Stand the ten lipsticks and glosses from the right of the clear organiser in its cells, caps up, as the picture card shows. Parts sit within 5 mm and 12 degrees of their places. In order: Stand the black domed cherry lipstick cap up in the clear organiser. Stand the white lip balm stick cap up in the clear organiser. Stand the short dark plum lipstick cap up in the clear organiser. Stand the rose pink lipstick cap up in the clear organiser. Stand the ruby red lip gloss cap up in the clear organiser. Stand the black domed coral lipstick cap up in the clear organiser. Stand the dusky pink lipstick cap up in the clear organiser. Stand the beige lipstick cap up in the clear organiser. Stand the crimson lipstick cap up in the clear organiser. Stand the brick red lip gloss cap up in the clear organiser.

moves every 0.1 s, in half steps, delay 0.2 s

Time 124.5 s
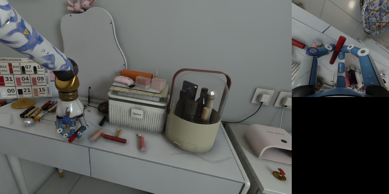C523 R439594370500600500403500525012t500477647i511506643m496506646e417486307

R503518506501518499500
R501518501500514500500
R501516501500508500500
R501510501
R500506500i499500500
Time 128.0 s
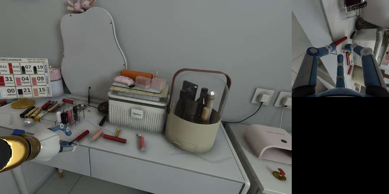C523 R440595357521541589584446505026t500478646i518511646m482511646e389531240

R498522486550522557500
R499522487547516554500
R500516492535510541500
R500512494523506528500
R500506497512502513500e496512504
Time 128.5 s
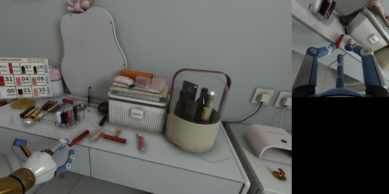C523 R440599354523514596597493478026t500478646i518511646m481511646e372563239

hold
hold
hold
R494502505497506500500
R490504512497514500500
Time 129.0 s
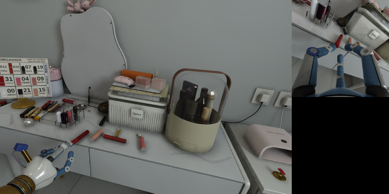C523 R440600354524510597597500476026t500478646i518511646m481511646e371564240

R487506518500520500500
R489508524500520500500
R498506527500514500500
R505504526500508500500
R505504520
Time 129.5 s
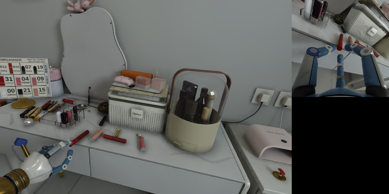C523 R438602360538510592592500462026t500478646i518511646m481511646e365571242

R504502513t500503500i498499500m502499500
Rt500505500i497498500m504498500
hold
Rt500505500i496498500m504498500
Rt500505500i496498500m504498500
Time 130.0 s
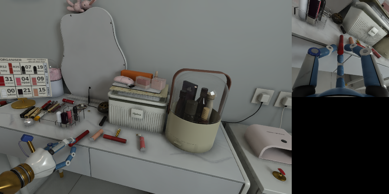C523 R439602362539511592592500461020t500482647i516509646m484509646e366573243

Rt500505500m504498500
Rt500505500i496498500m504498500
Rt500502499i498499499m502498499
Rt500504498i494496497m506496497
Rm506496496
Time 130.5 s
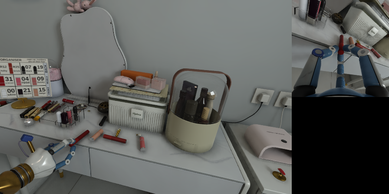C523 R439602362539511592592500461013t500487647i513508647m487508647e366573243

Rt500504498i495497497m505497497
R500492500496500501500
R499482499491500502500
R496464498486500505500
R491444502478500509500
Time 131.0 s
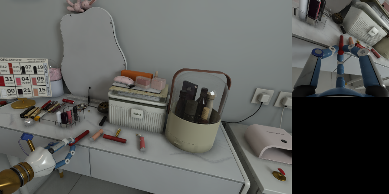C523 R439600362539514591592500461012t500487647i513507646m487508646e369569242

R484424512468500516500
R476408522460500518500
R473408527458500517500
R473416527460500515500
R475420526463500515500
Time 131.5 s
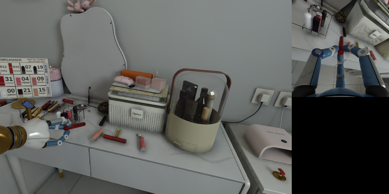C523 R434580365535546582592500461012t500487647i513508646m487508646e393516244

R478428526464500514500
R481434523467500514500
R482442525468500513500
R485460531470500512500
R489476538473498512500
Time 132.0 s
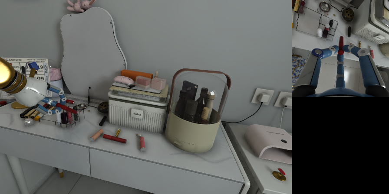C523 R426561373525577559592500461012t500487647i513508646m487508646e381458284

R491480541473498512500e439460635
R488478541473500512500e459482595
R488488552470500514500e499500569
R489504567463500515500e540516564
R488514576460500515500e561530572
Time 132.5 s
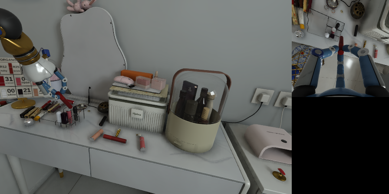C523 R422557386513593535592501462012t500487647i513507646m487508646e369448316

R488516587455502517500e567546596
R485518601450502519500
R484518589455500517500
R488516560470500512500
R492508532484500506500
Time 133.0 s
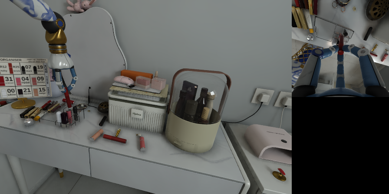C523 R419561406499600497592500461012t500487647i513507646m487508646e386462343

hold
R499500501
hold
hold
R497500500
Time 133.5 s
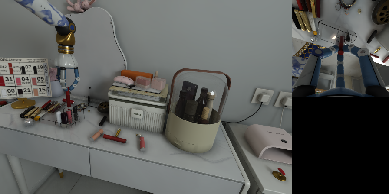C523 R417562410496599490592500461012t500487647i513507646m487508646e389467349

R496500498503500500500
R494500500
R494498500503500500500
R494500500504500502500
R496500498503500500500
hold
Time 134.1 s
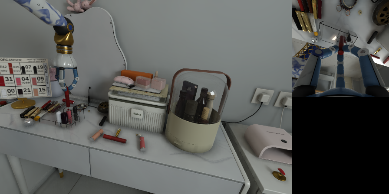C523 R416562410496600493592501461012t500487647i513507646m487508646e388466348

hold
Rt500504498i495499498m504497498
hold
hold
hold
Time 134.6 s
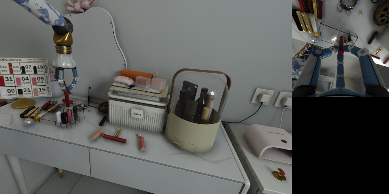C523 R416562410496600493592501461012t500487647i513508646m487508646e388466348

R500500500501500501500
R500502500
R500506500
R500514500
R500524500501500499500
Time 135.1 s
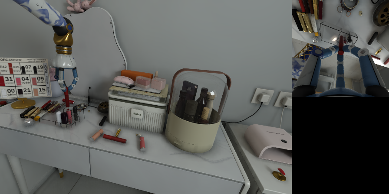C523 R416563410495600494592502461012t500487646i513508646m487508646e388466348

R500532500
R500538500
R500538500
R499534499
R497528500
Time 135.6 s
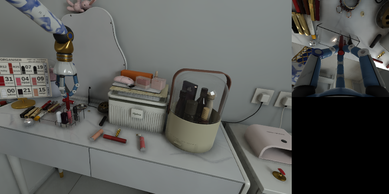C523 R416573411496600494592502461012t500487646i513508646m487508646e390469350

R496522501
R497516500
R497508500
R499502501i496497498m505498498
R500500500
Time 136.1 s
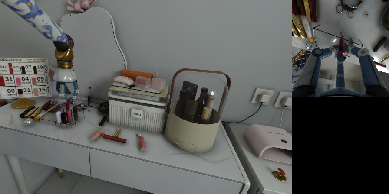C523 R415578411496600494592502461012t500487646i513508646m487508646e391471352

hold
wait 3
R500500500t500502499i497498499m503498499
Rt500501500i499500500m501500500
Rt500499500i501500500m499500500
Rt500499500i501501500m499501500
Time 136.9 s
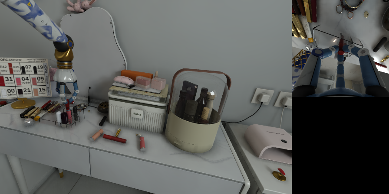C523 R415578411496600494592501461013t500487647i513508647m487508647e391471352

Rt500498500i502501500m498501500
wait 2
Rt500498500i500500499
R500498500t500498500i499500500
R500492500i500499500
R501484499i500500501m500499500
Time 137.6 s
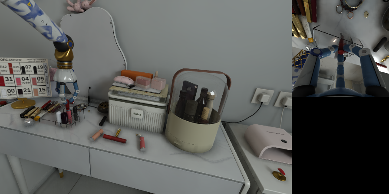C523 R415578411496600494592502461019t500483647i515509646m485510647e391471352

R506470497503496500500
R517460495508490500500
R540462485520476498500
R565472476531462496500t500501499i499499499m501500499e526480425
R586488470540452490500t500505498i494497497m505497497e542492410
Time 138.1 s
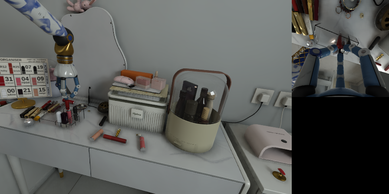C523 R420570409497600502595503470019t500483647i515509647m485509647e391466345

R598508467546446485500t500503500i497498500m503499500e555510400
R592530467545448481500t500503499i496498498m503498499e568534399
R589546470543452476500t500502499i496498498m504498499
R582560474539458475500t500499501i501500501m499500501
R567564476533464477500t500499501m499501501
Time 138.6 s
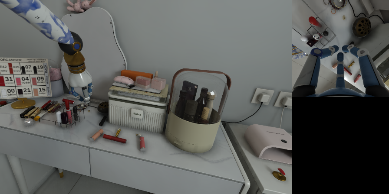C523 R447575402503590543597487520008t500487645i510506645m490506645e407472320

R547552484525476483500
R532532490516486488500
R513516496507494493500
hold
hold
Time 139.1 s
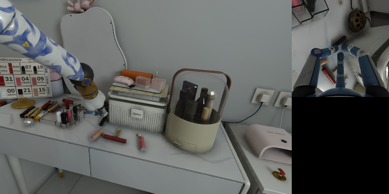C523 R457585399505582557590472533012t500486646i512507647m488507646e419489305

hold
R501508504
R502518511
R503532519500498500500
R505540523
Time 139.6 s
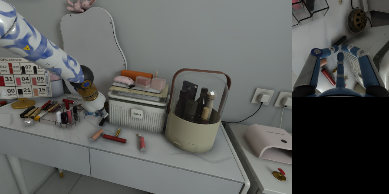C523 R457587400505582557590472533012t500486646i512507647m488507646e420490306

R506542519
R505538514
R501526507
R500514503
R500508500
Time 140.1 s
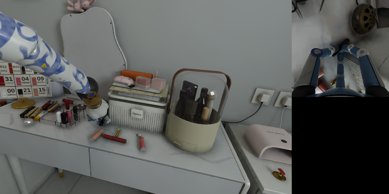C523 R458597404504582558590472533012t500486646i512507647m488508646e423498311

Rt500499501m499499501
Rm499498501
Rm498498501
Rt500498501m498497500
R500504497m498497500
R500504492t500497501
R499504479t500497502
R498504469m498496500
